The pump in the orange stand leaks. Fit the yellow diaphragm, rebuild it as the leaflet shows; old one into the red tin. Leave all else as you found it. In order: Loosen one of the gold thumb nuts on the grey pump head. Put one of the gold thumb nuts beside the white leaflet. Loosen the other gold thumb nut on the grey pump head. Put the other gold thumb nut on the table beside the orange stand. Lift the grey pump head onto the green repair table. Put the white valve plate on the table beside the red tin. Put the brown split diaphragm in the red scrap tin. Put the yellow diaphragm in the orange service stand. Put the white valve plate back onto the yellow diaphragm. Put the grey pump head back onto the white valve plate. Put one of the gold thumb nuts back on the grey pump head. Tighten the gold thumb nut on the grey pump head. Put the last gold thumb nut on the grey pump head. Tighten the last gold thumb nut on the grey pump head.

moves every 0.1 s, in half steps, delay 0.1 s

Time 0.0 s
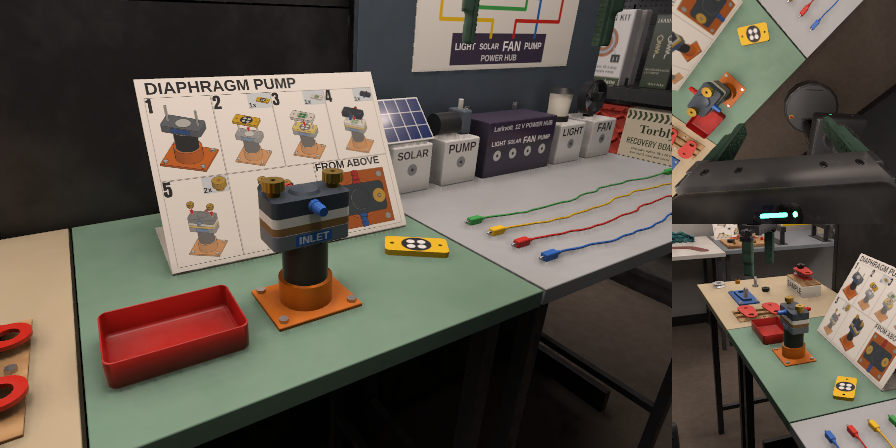C524 R547504368500600500599500483110e597438290

hold
R488500504500492500500
R468502512500480500500
R445502520500468500500
R423504530500456500500
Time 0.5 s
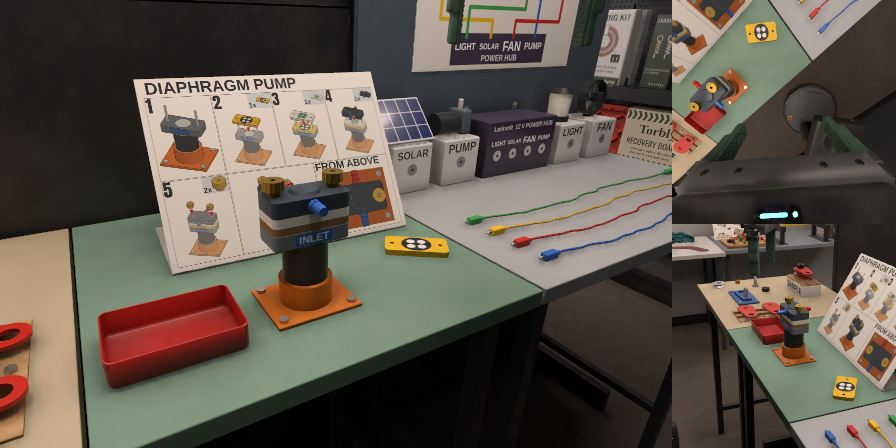C524 R540504370500600500600500497110e592438294

R410504532500448500500
R404506533500444500500
R403504535499442502500
R405504536501442503500
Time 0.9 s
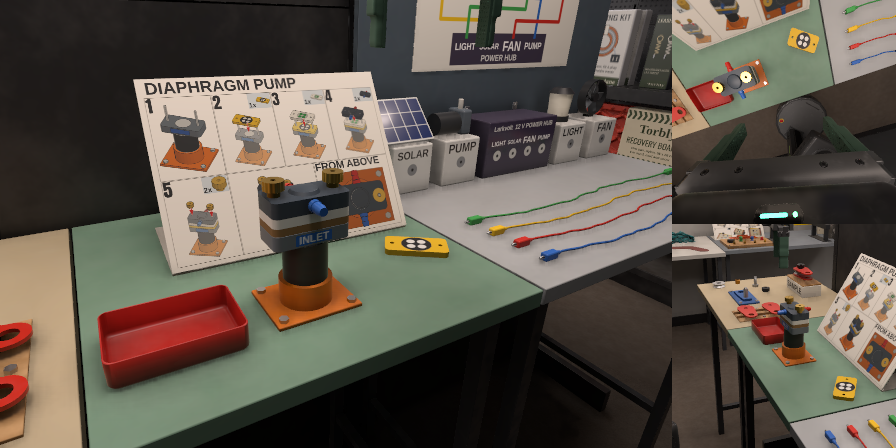C524 R521505377501600500594499533110e581440303

R411510533501446503500
R419516529500452500500
R439528521500464500500
R468540512501480503500
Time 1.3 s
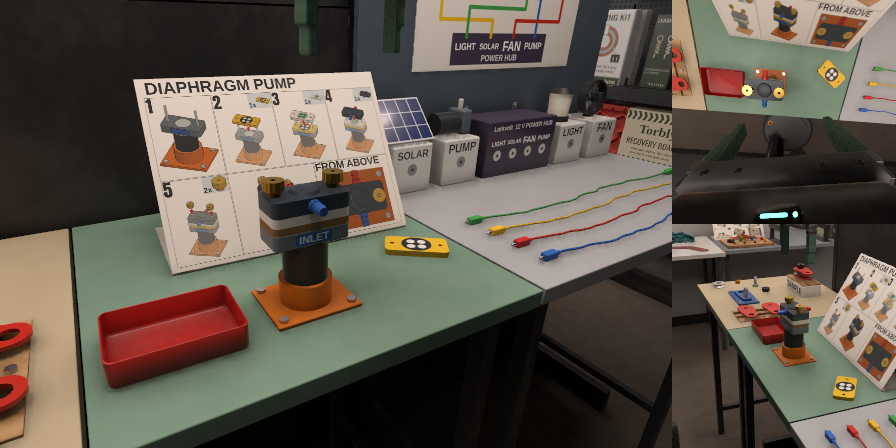C524 R502508384501600500574500567110e565447314

R491540503501492503500
R500534500
R500524500
R501512498
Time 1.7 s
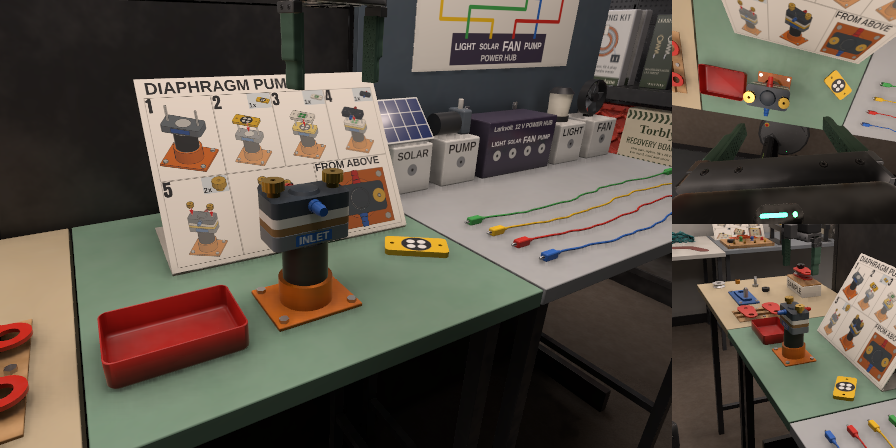C524 R499517385500600500570500571110e561449317

hold
hold
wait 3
R504498498
hold
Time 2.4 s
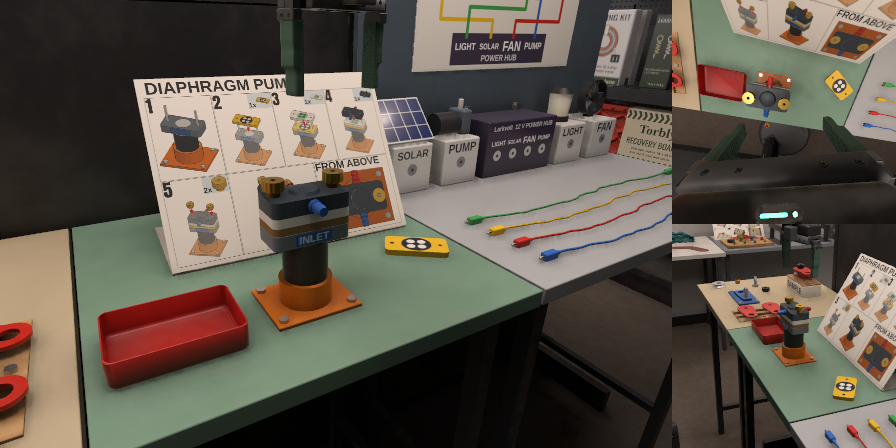C524 R499518385500600500570500571110e561449317

hold
R503502499500500500460
R503520499500500500460
R502542501500500500460
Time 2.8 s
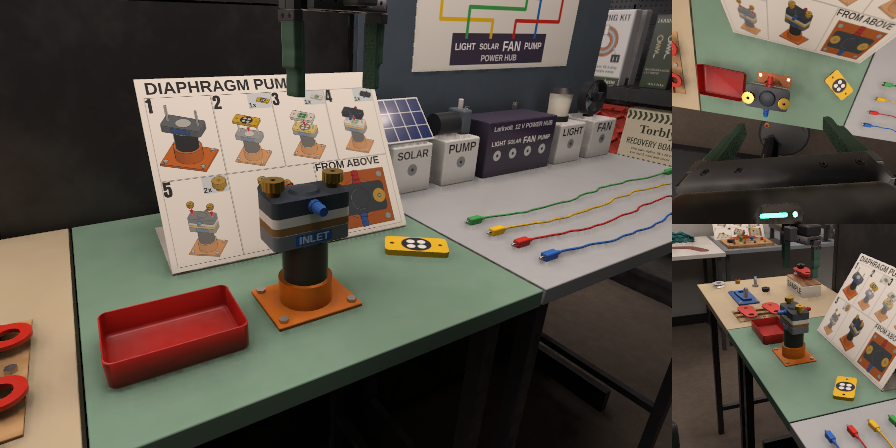C524 R499518385500600500570500571110e561449317

R500564500
R500574500
R502568501502500501460
R503556499502500501469
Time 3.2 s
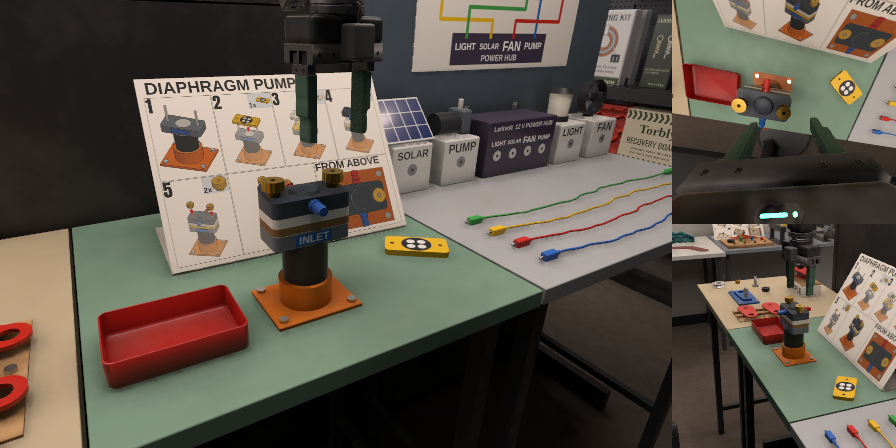C524 R499533385500600500570500571070e559450318

R503542499
R501532498
R501526498
R501522498
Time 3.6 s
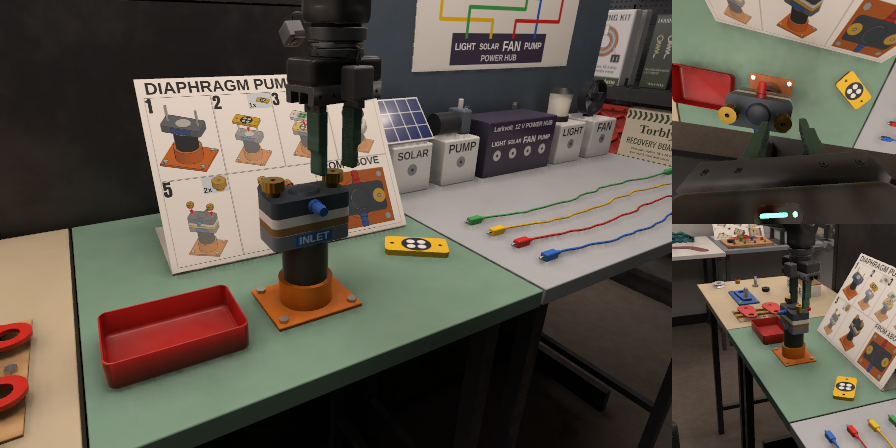C524 R499542385500600500570500571042e557452320

R503512499
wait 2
R501500498500500500460
R501500498500500500460
R501498498500500500460
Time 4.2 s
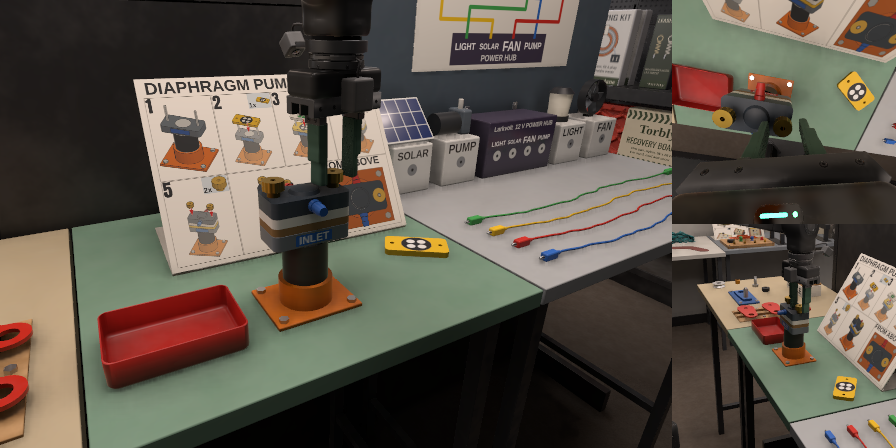C524 R499545385500600500570500571042e556452320

hold
R504498501500500500475
hold
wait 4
R503498499500456500500
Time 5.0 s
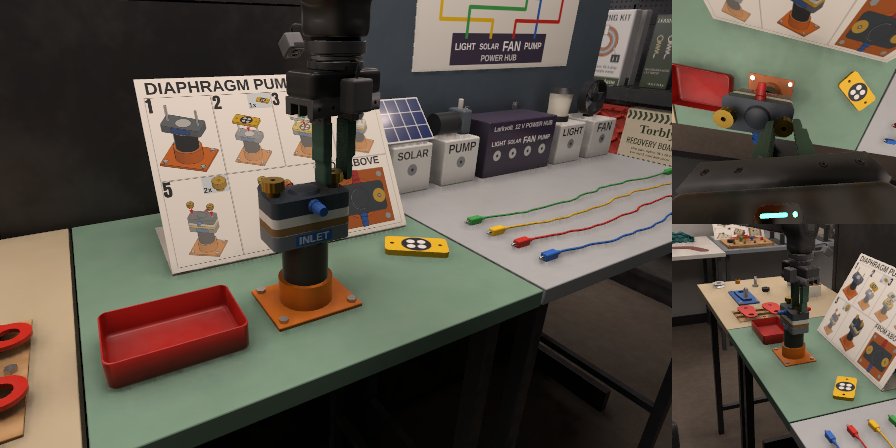C524 R499545385500600500570500571025e556452320

R504498501500414500500
R504498501500398500500
R504498501500398500500
R503498502500398500500
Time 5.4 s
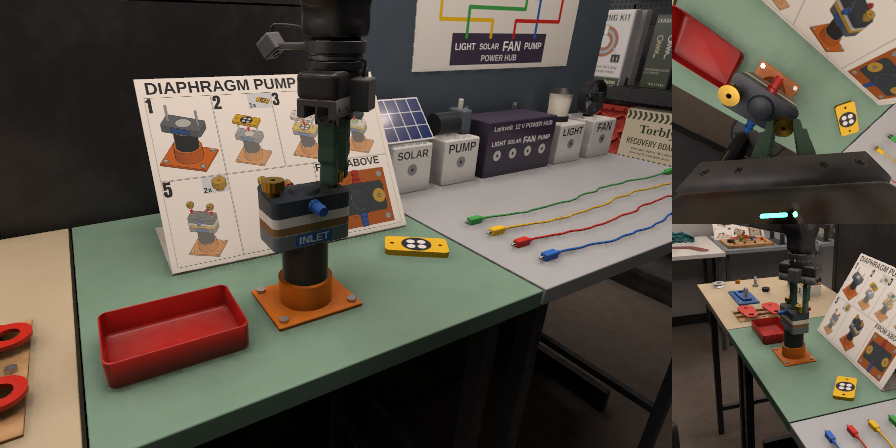C524 R499545385500600500526500597025e556452320

R503498502500396500500
R503498502500396500500
R502498501500398500500
R502498501500398500500
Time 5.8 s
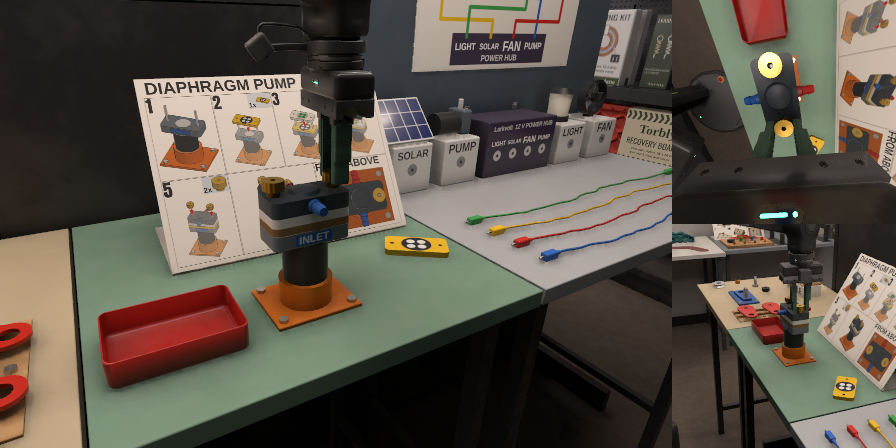C524 R499545386500600500450500587025e556452321

R502498501500398500500
R502498501500398500500
R502498501500398500500
R503498499500398500500
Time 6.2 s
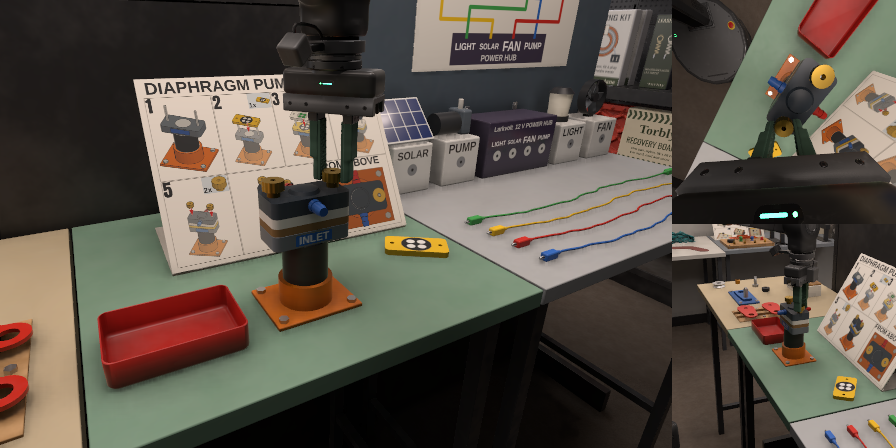C524 R499545386500600500404500526025e556453321

R503498499500404500500
R503498499500440500500
R503498499
hold
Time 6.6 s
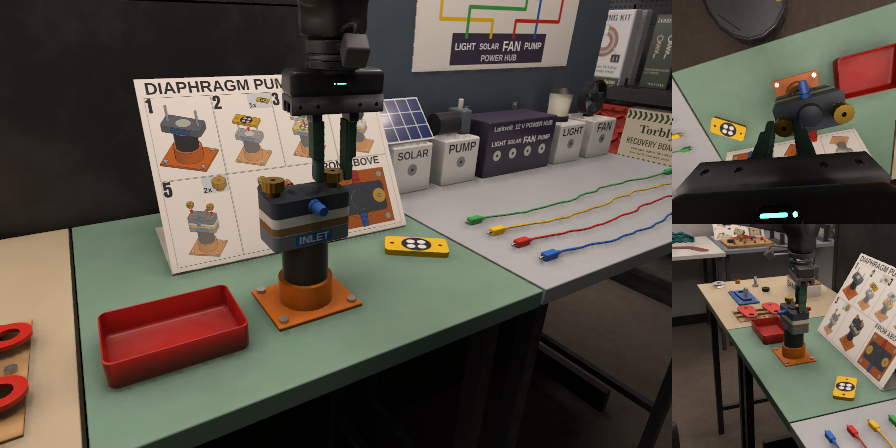C524 R498545386500600500407500463025e556453321

R503498499500500500500
hold
R503498499500500500511
hold
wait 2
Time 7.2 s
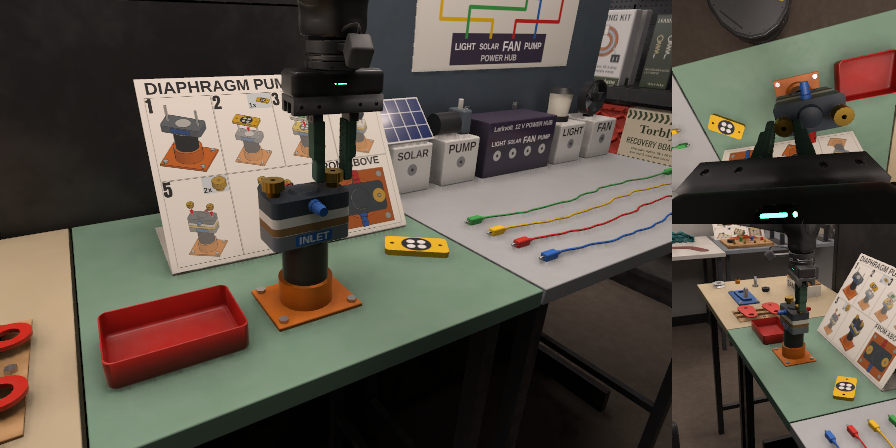C524 R498545386500600500408500461032e556453321

R503498499500508500500
R501498498500544500500
R501500498500584500500
R501500498500600500500
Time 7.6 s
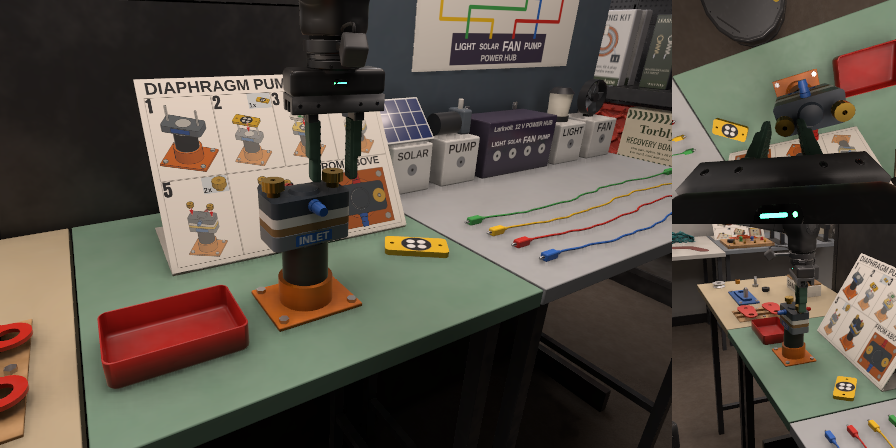C524 R499544386500600500403500475036e556453321

R503498499500604500500
R503498499500604500500
R501498498500604500500
R501498498500604500500
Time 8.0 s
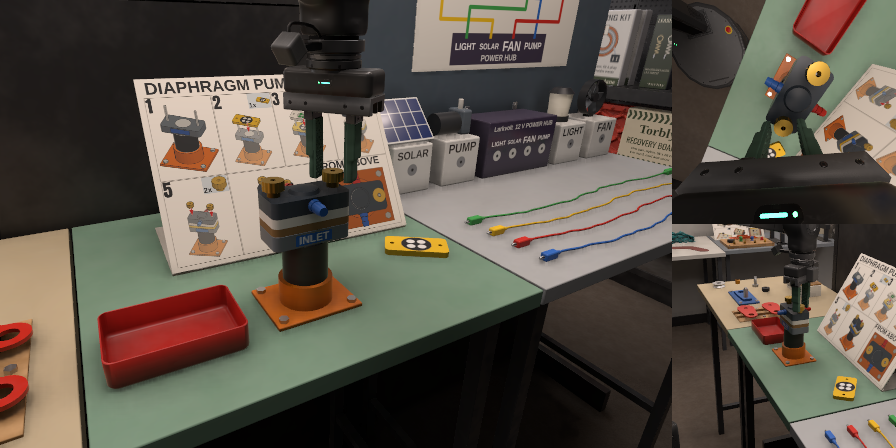C524 R499544386500600500414500551036e556453321

R501498498500602500500
R503500499500602500500
R503500499500604500500
R502498497500604500500
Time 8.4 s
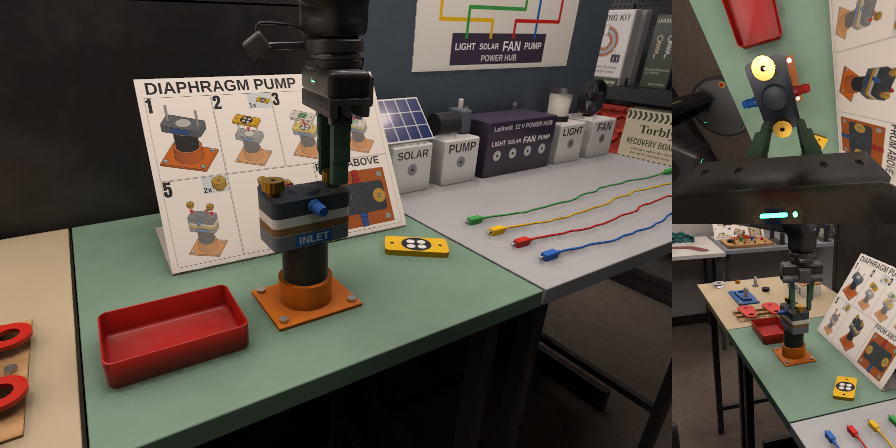C524 R499545386500600500475500597036e556453321

R502498497500602500500
R501498498500602500500
R501500498500604500500
R501500498500604500500
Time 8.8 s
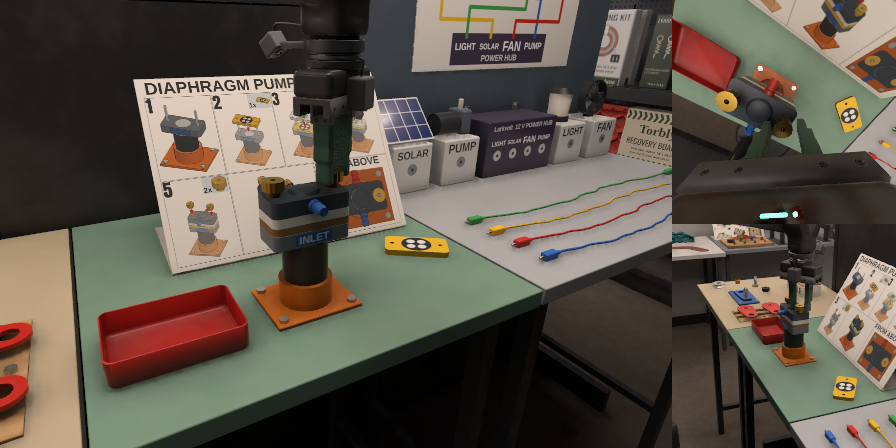C524 R499544386500600500551500586036e556453321

R503498499500604500500
R503498499500604500500
R503498499500602500500
R501498498500602500500
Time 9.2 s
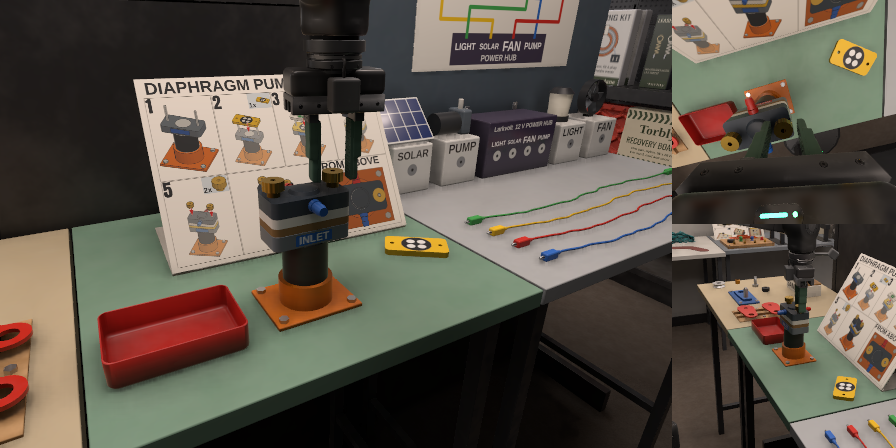C524 R499544386500600500597500523036e556453321

R501500498500604500500
R501500498500604500500
R501498498500604500500
R503498499500604500500
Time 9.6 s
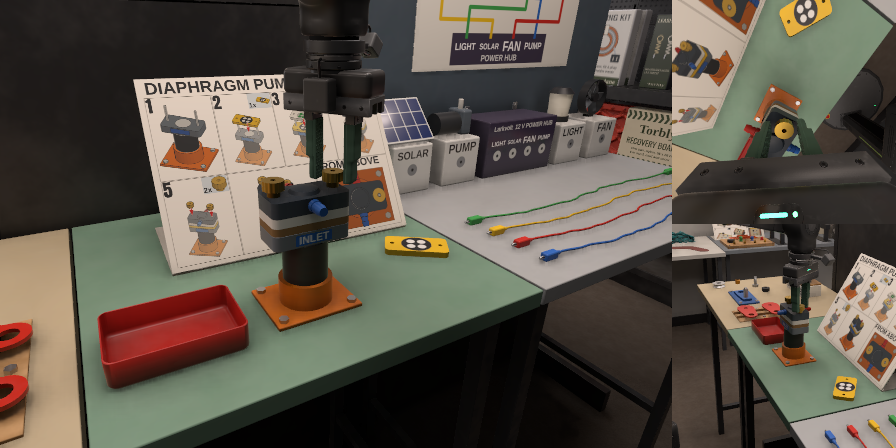C524 R499545386500600500585500447036e556453321

R504498498500602500500
R502500497500602500500
R501498498502604501500
R501498498502604501500
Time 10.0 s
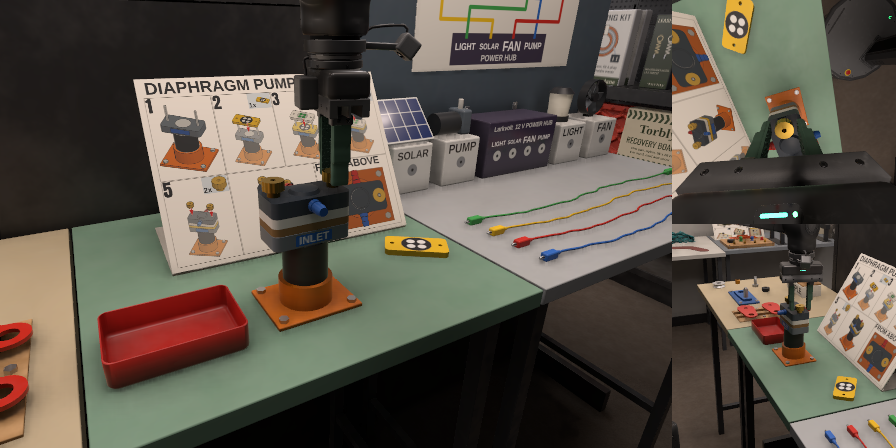C524 R499545385500600500522500403036e556452321

R503498499500596500500
R503500499500558500500
R501500498500520500500
R501498498
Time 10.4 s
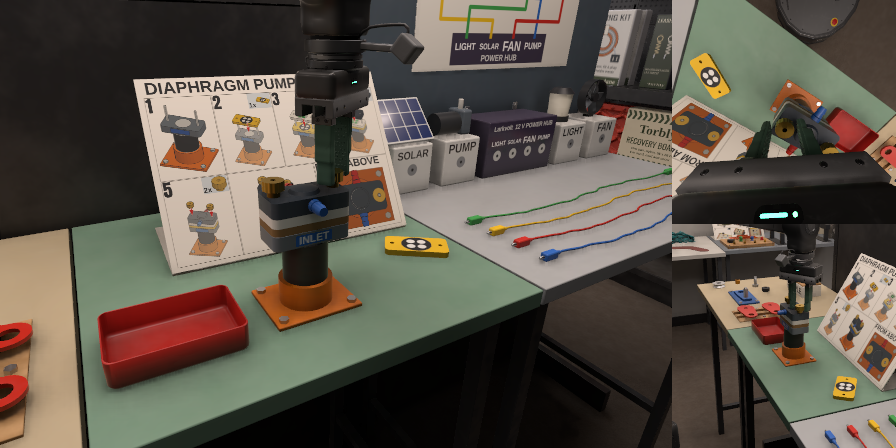C524 R499545386500600500459500409036e556452321

R501498498500500500464
hold
hold
hold
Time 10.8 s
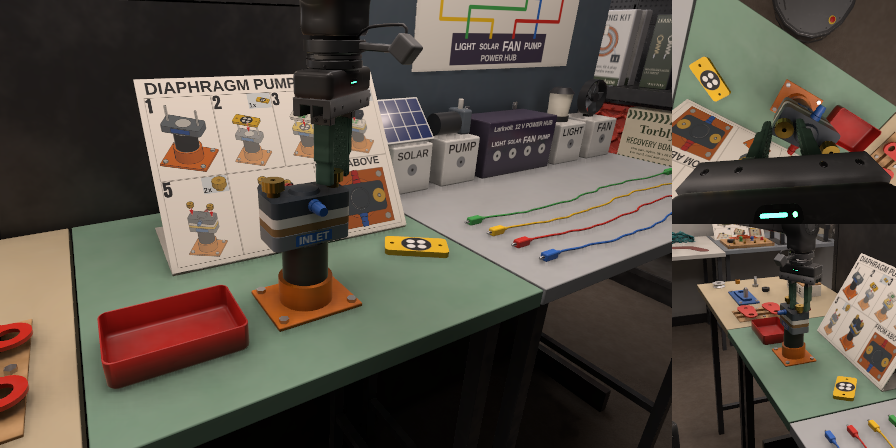C524 R499544385500600500457500410027e556452320

hold
hold
R503500499500454500500
R503498499500406500500
R503498499500392500500
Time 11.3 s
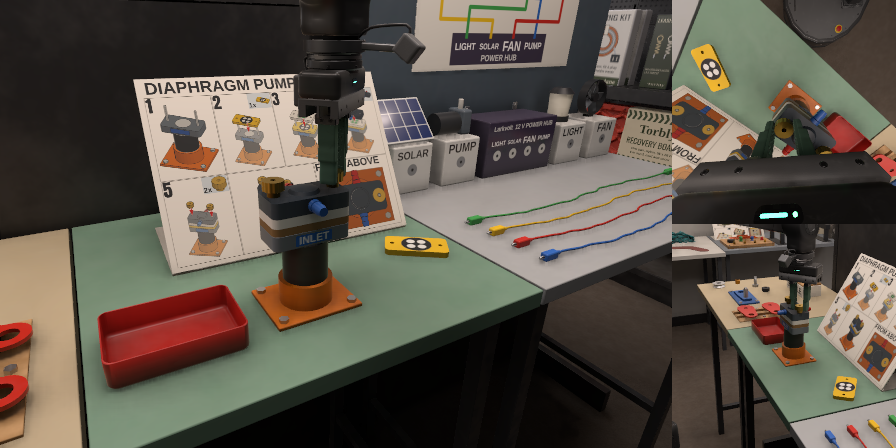C524 R499544385500600500481500402026e556452320

R503500499500392500500
R503500499500392500500
R503498499500390500500
R503498499500390500500
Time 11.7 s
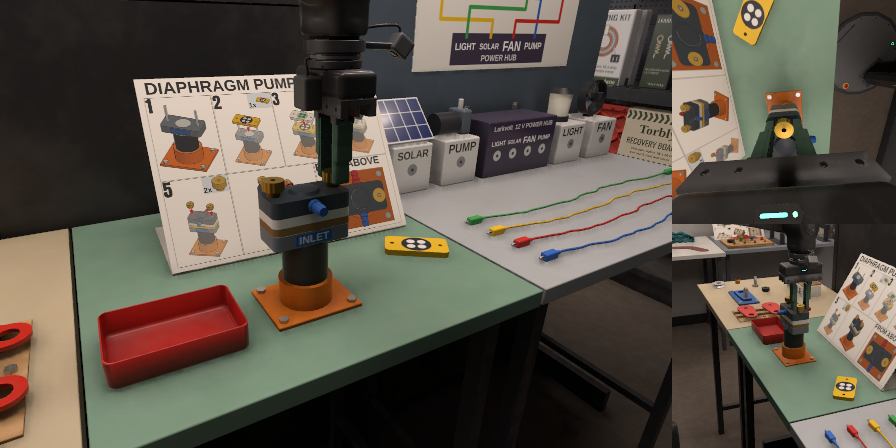C524 R499544385500600500559500419026e556452321

R503498499500392500500
R503498499500392500500
R503500499500390500500
R503500499500390500500
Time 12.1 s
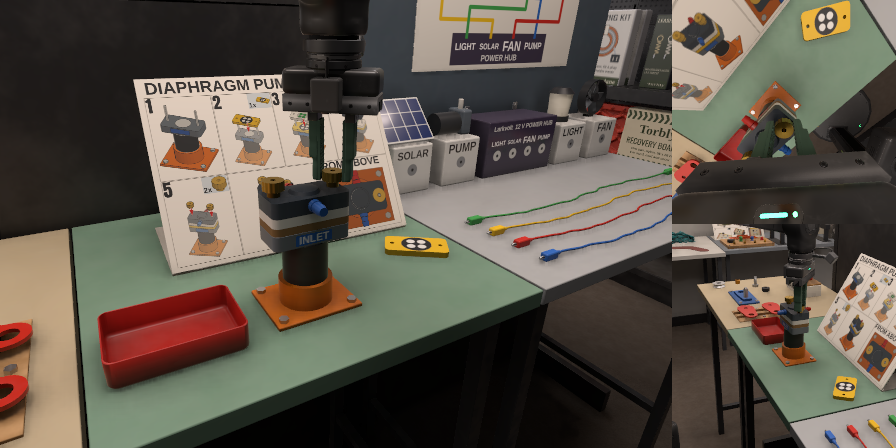C524 R499544386500600500599500490026e556452321

R503498499500392500500
R504498498500392500500
R504498498500390500500
R504498498500390500500
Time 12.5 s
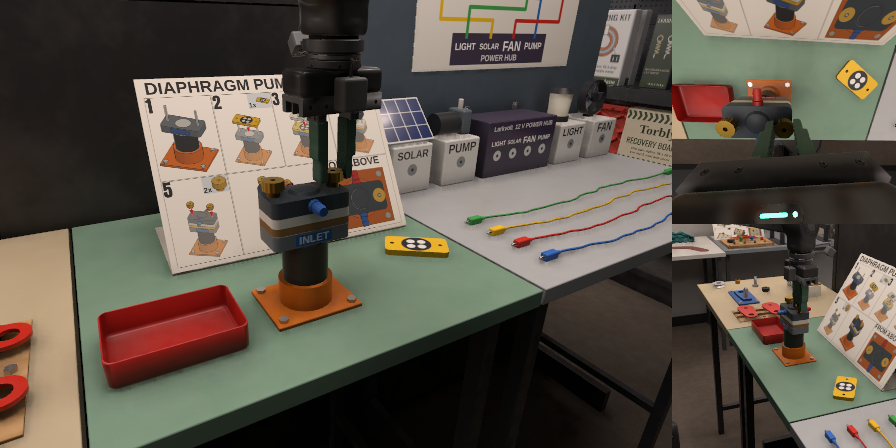C524 R498544385500600500574500567026e556452320

R504500498500390500500
R504500498500392500500
R504498501500392500500
R504498501500390500500
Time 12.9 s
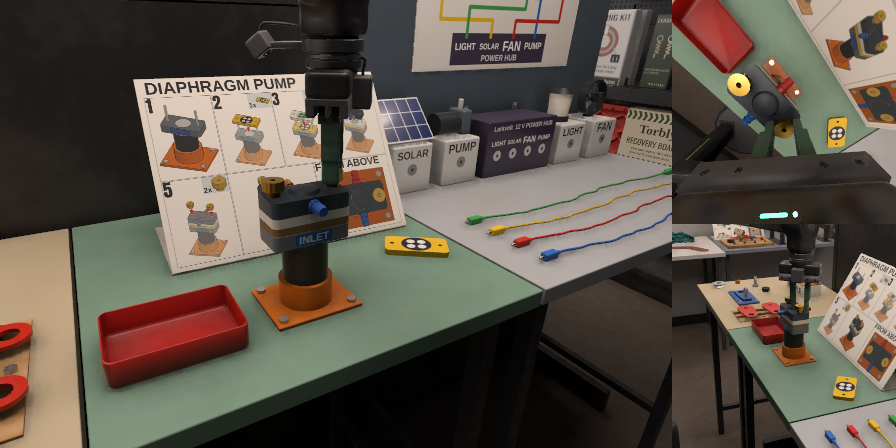C524 R498544385500600500501500600026e556452320

R504498501500390500500
R504498501500392500500
R504500501500392500500
R504500501500390500500
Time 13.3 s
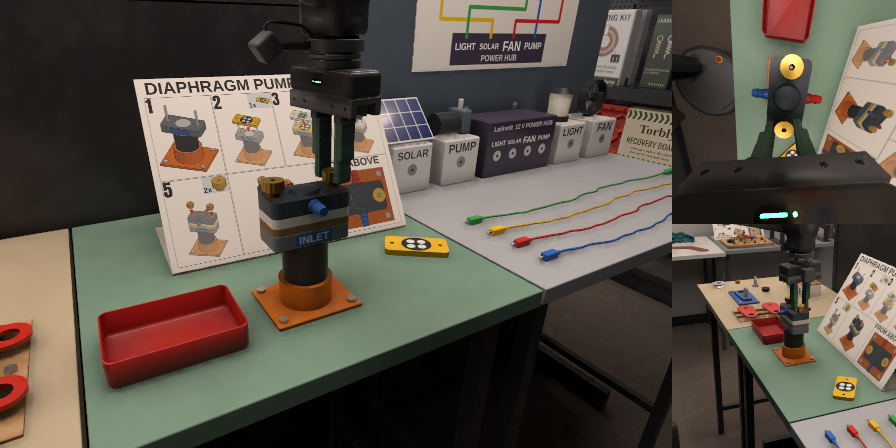C524 R498544385500600500420500560026e556452320

R504498501500390500500
R504498501500392500500
R504498501500392500500
R504498501500390500500
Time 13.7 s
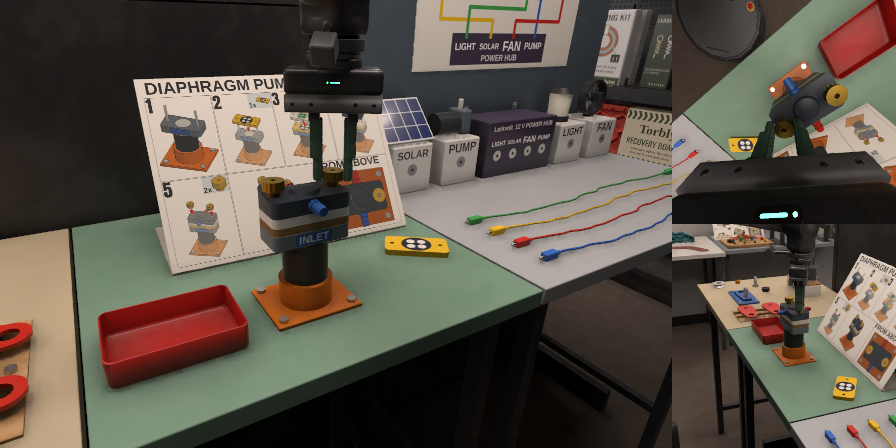C524 R499544385500600500400500491026e556452320

R504500501500398500510
R503500499500438500500
R503500499500478500500
hold
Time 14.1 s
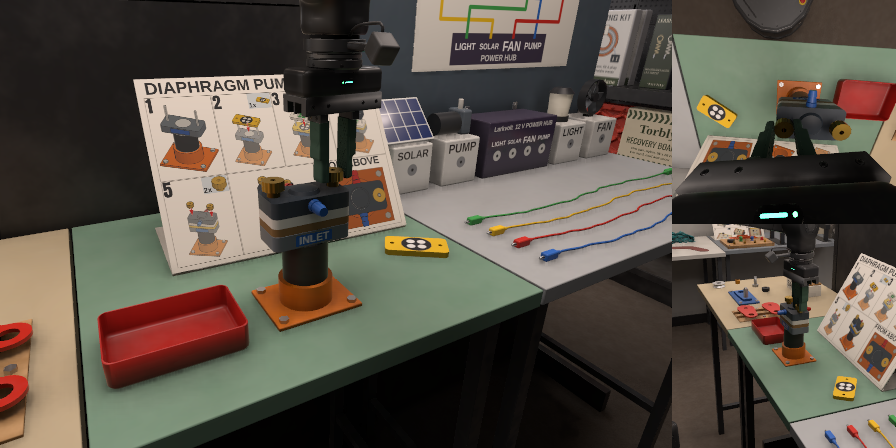C524 R499544385500600500423500437030e556452320

R502498501500508500500
R500498500500548500500
R501498498500588500500
R501498498500606500500
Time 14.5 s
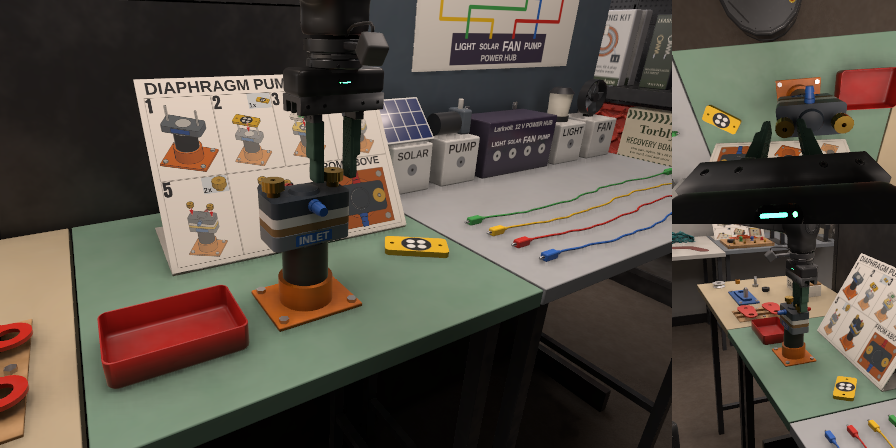C524 R499544386500600500410500457036e556452321

R503498499500610500500
R503500499500610500500
R501500498500608500500
R501498498500608500500
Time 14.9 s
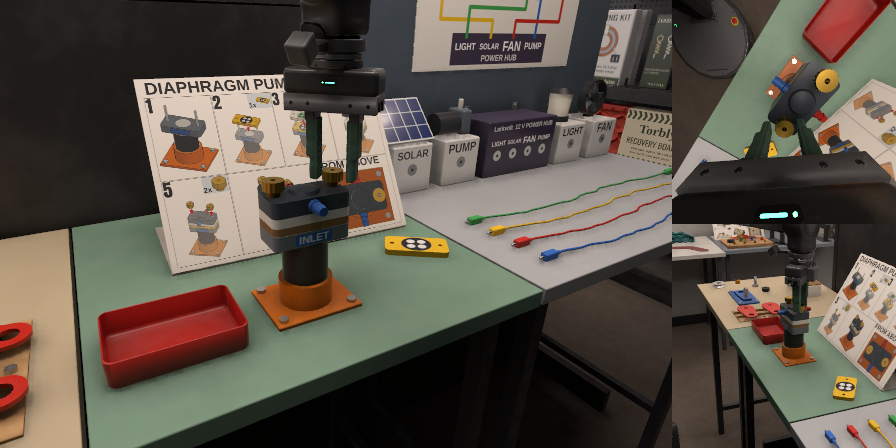C524 R499544386500600500408500538036e556452321

R501498498500608500500
R503498499500610500500
R503498499500610500500
R503498499500608500500
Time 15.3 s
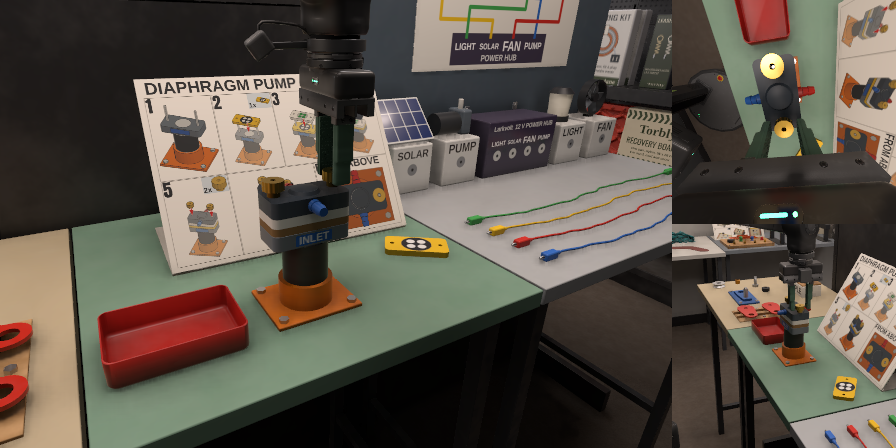C524 R499544386500600500466500594036e556452320

R501500498500608500500
R501500498500610500500
R501498498500610500500
R503498499500608500500
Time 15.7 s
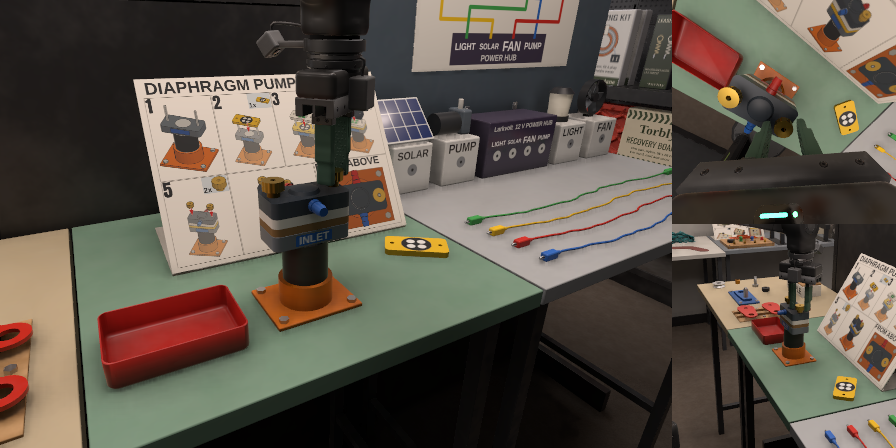C524 R499544385500600500547500588036e556452320

R503498499500608500500
R501500498500608500500
R501500498500608500500
R501498498500610500500
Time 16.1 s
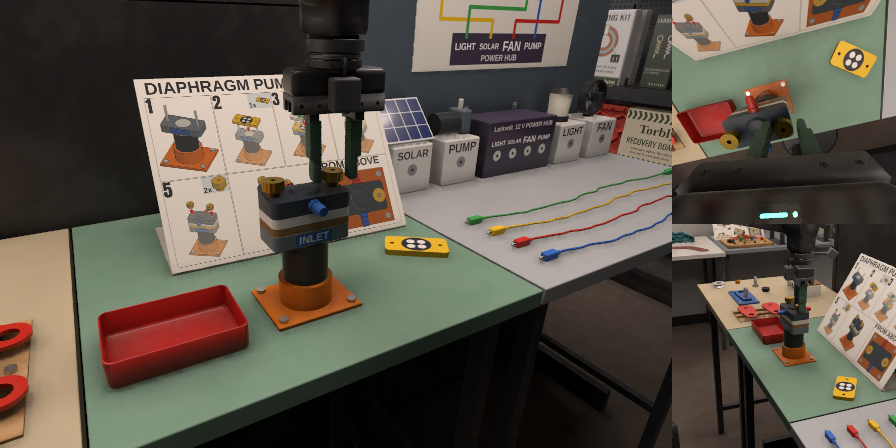C524 R499544385500600500597500525036e556452320

R503498499499610502500
R503498499499608502500
R503498499500608500500
R501500498501610498500
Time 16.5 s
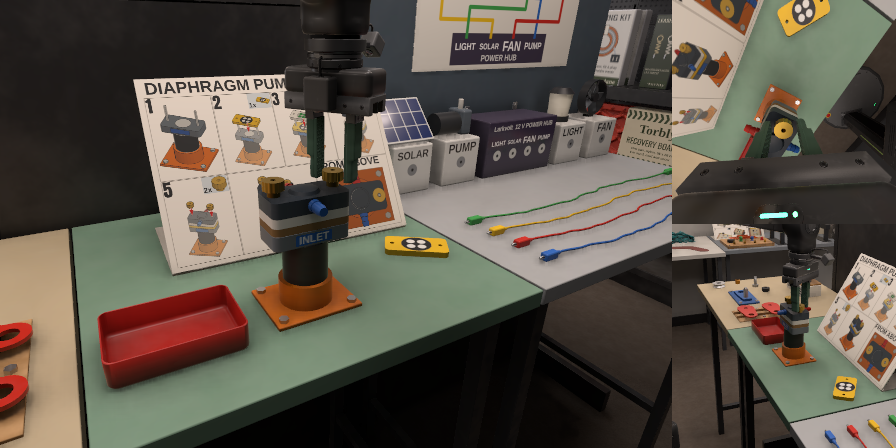C524 R499544386500600500584500445036e556452321

R501500498500610500500
R501498498502608501500
R503498499502608501500
R501498498500608500500
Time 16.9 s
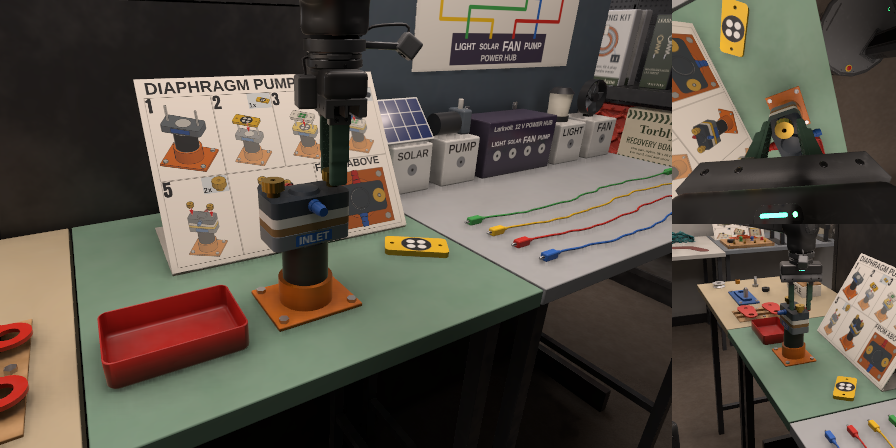C524 R499544385500600500516500401036e556452320

R501498498500602500500
R501500498500564500500
hold
hold
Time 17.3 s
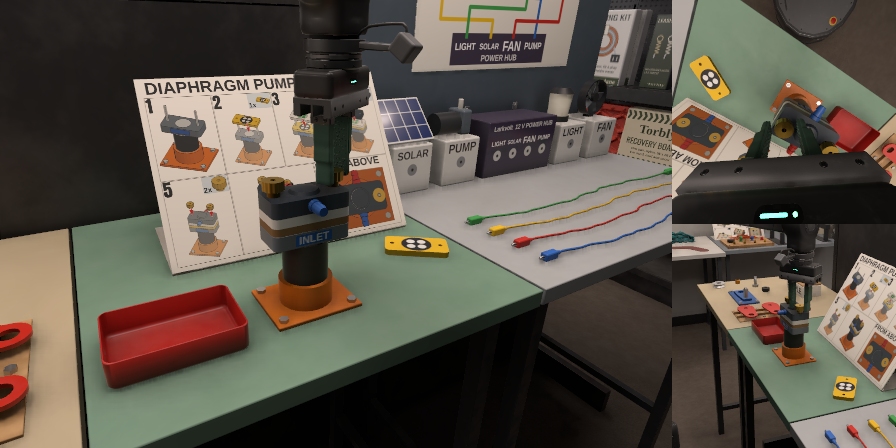C524 R499544385500600500458500409036e556452320

R503498499500500500464
hold
hold
hold
hold
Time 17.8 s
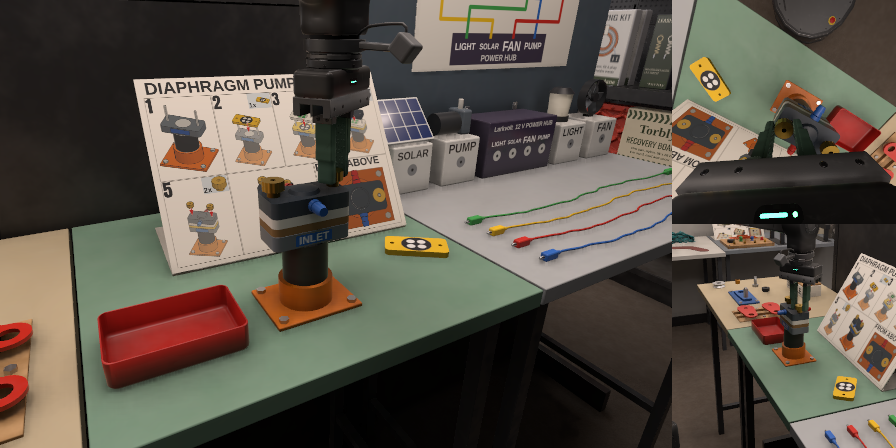C524 R499544385500600500457500410026e556452321

hold
R502498501500454500500
R502498501500406500500
R502498501500392500500
R503498499500390500500
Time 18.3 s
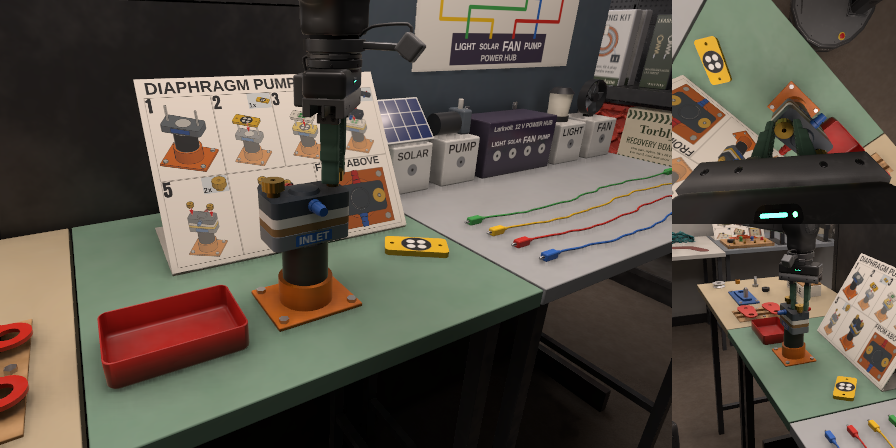C524 R499544385500600500491500400026e556452321

R501498498500390500500
R501498498500392500500
R501498498500392500500
R503498499500390500500
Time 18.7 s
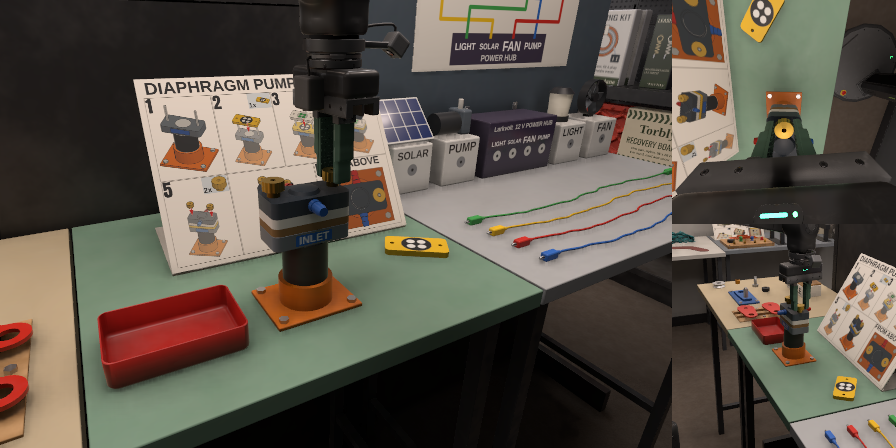C524 R499544386500600500567500426026e556452320

R503498499500390500500
R503498499500390500500
R504498498500392500500
R504498498500392500500
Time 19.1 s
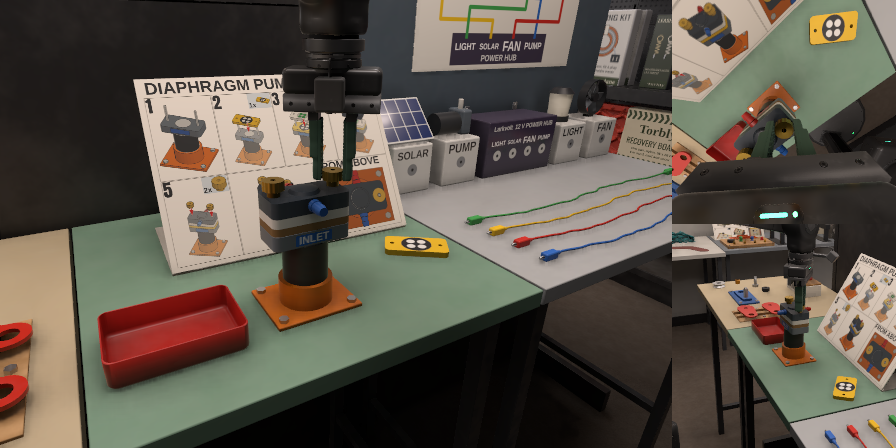C524 R498544386500600500600500501026e556452320

R504498498500390500500
R504498498500390500500
R504498498498392499500
R504498498498392499500
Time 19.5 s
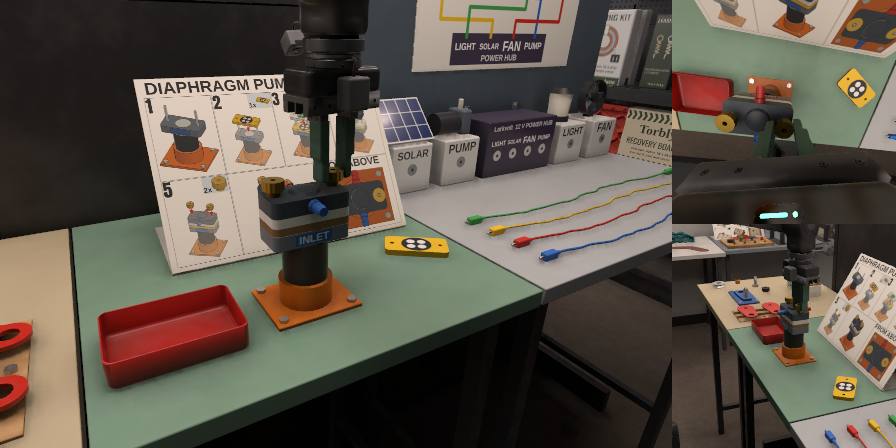C524 R498544386500600501567500574026e556452320

R506498499500390500500
R506498499500390500500
R506498499500392500500
R504498501500392500500
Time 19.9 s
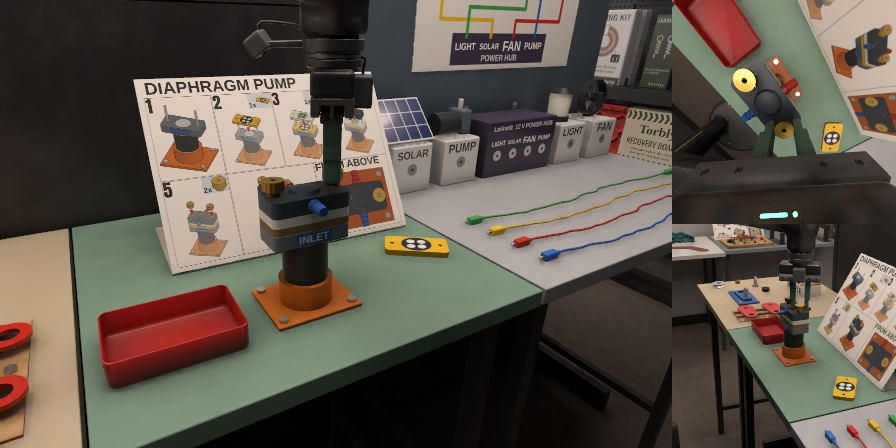C524 R498544385500600500490500599026e556452320

R504498501501390498500
R504498501501390498500
R504498501500392500500
R504498501500392500500
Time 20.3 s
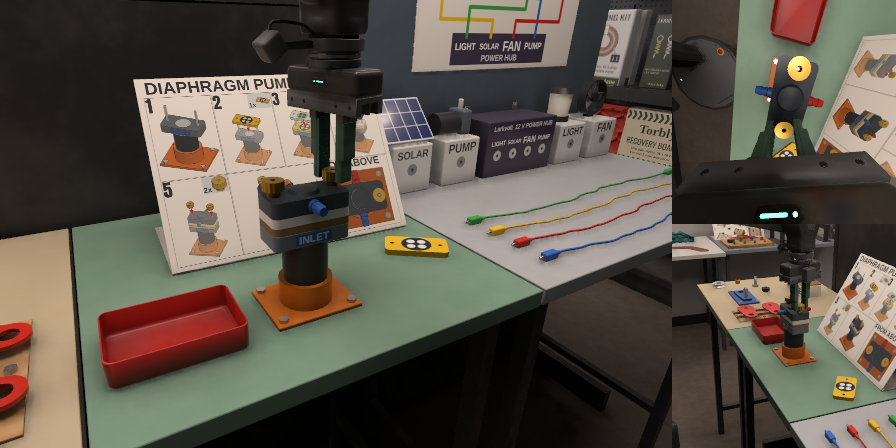C524 R498544385500600500419500559026e556452320

R504498501500390500500
R504498501500390500500
R503498502500392500500
R503498502500400500510
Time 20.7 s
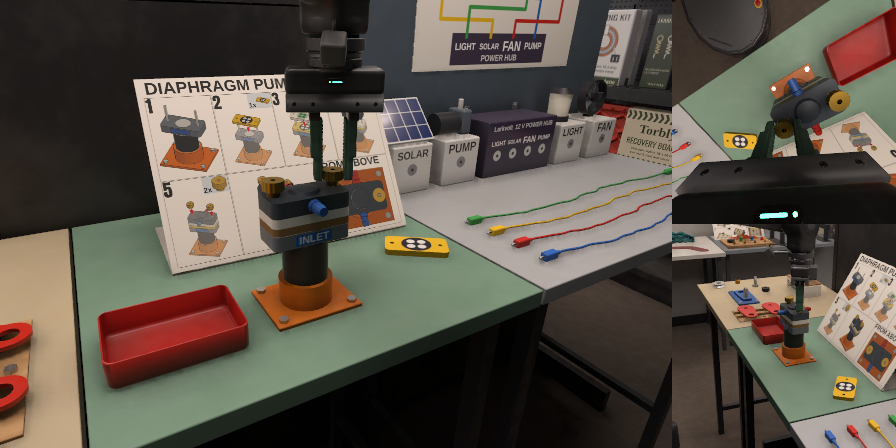C524 R499544385500600500402500480026e556452320

R503498502500436500500
hold
hold
hold
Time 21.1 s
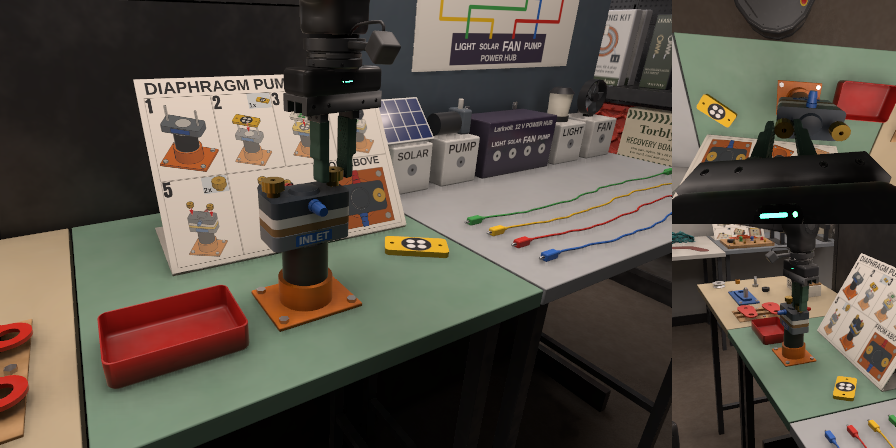C524 R499544386500600500423500436036e556452321

R501500498
R501500498500508500500
R501498498502546501500
R501498498502588501500
